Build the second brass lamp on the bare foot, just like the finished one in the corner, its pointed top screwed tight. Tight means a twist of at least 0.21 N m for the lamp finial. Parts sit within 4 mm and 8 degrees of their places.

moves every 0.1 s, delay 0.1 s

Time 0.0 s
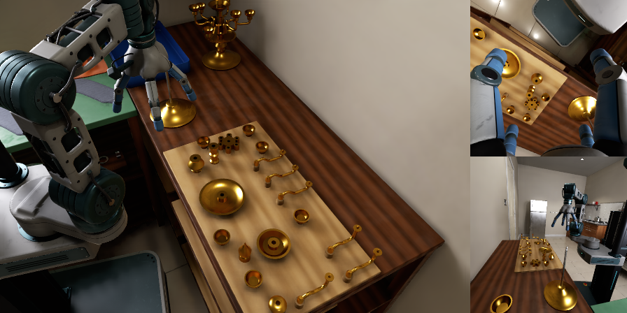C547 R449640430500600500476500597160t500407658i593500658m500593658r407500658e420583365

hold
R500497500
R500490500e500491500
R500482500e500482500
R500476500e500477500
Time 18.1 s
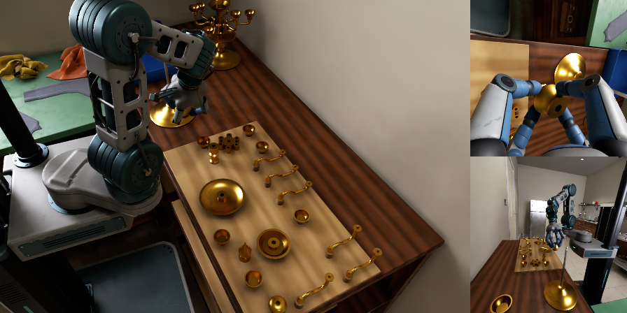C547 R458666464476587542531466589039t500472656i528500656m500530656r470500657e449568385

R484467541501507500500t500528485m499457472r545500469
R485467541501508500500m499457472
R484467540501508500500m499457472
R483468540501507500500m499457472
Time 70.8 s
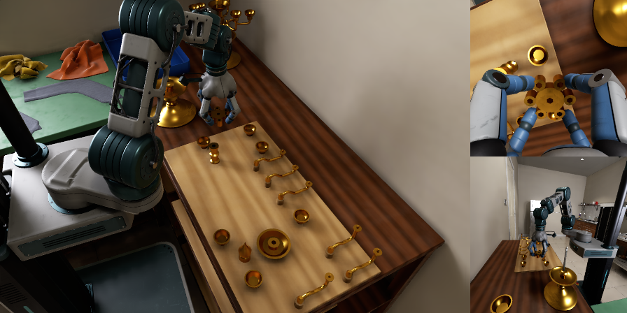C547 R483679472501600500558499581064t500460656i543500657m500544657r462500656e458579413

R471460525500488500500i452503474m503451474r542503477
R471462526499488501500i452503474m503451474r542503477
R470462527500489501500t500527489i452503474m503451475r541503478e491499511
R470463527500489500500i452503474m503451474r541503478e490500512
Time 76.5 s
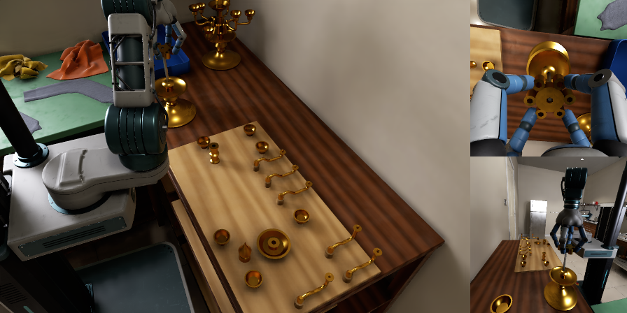C547 R442648509500600501524499597065t500460656i542500657m500544657r462500657e444581437

Rt501524491i452506473m507451473r536507482
Rt501524491i452506474m507451473r536507483
Ri452506474m507451473r536507483
Rt501524491i452506473m507451472r536507483
Rt501524491i452506473m507451472r535507483
R500498499500499500500t501524491i452506473m507451473r535507483
R500499499500496500500t501524491i452506473m507452473r535507483
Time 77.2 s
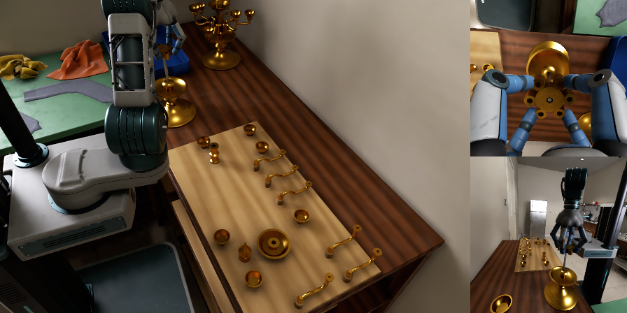C547 R442649510500600501526499597065t500459656i542500657m500543657r462500657e444581437

R500500499500492500500t501524491i452506473m507452473r535507483
R499500499500490500500t501524491i453506473m507452473r535507483
R499500499500490500500t501524491i453506473m507452473r535507483
R499500499500491500500t501524491i453506473m507452473r535507483
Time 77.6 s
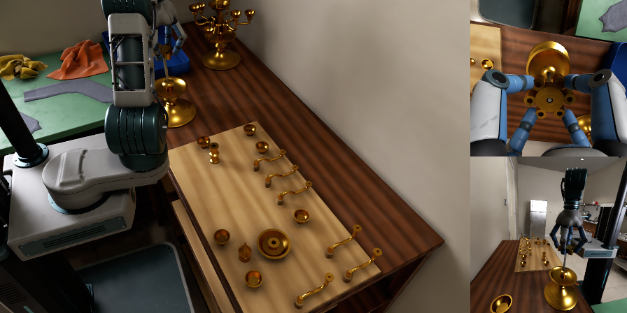C547 R442649510500600501515499599065t500459656i542500657m500543657r462500657e444581437

R499500499500491500500t501524492i453507474m507452474r535507484
R500498499500501500500t501524492i453507474m507451473r535507483
Rt501524492i452507474m507450472r536507483
Rt501524491i453507474m507452473r535507483
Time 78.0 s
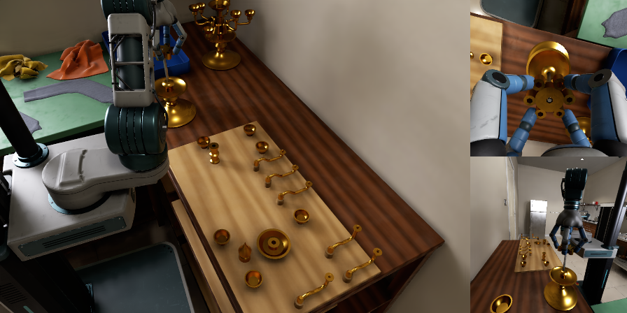C547 R442649510500600501514499599065t500459657i542500657m500543657r462500657e444581437

Rt501524491i453507473m507452473r535507483
Rt501524491i453507473m507452473r535507483
R500500499t501524492i453507474m507451473r535508484
R500506499t501524492i453507474m507451473r535508484
R500515499t501524492i453507474m507451473r535508484
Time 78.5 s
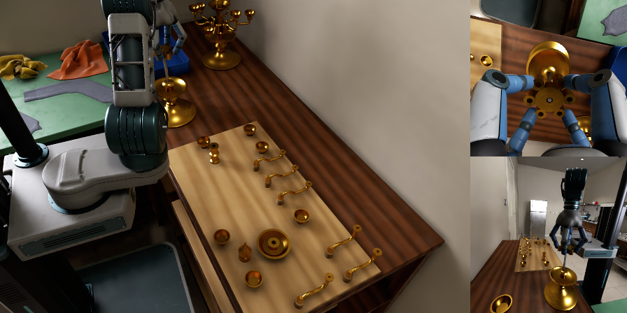C547 R442649510500600501513499599065t500459657i542500657m500543657r462500657e444581437

R500527499t501524492i453507474m508452474r535508484
R500539499t500531486i454500476m500453476r543500475
R496547498
R496547495t500521490i459500479m500461480r537500479
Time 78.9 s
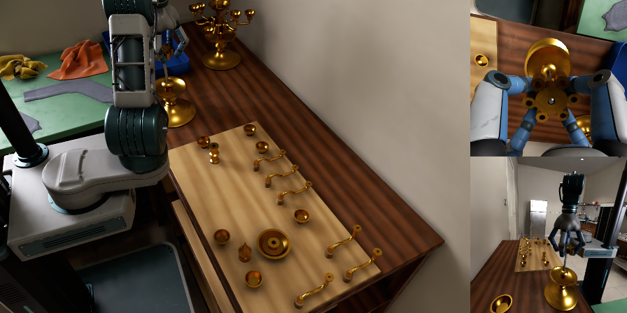C547 R443658510499600501514499599030t500475651i528500652m500525651r479500650e444583438

R499531495t500514495i473500486m500479489r519500490
R502524495t500512497i483500494m500484493r513500495
R503520497i482500493r515500493
R503514499t500508497i480500489m500483489r518500489
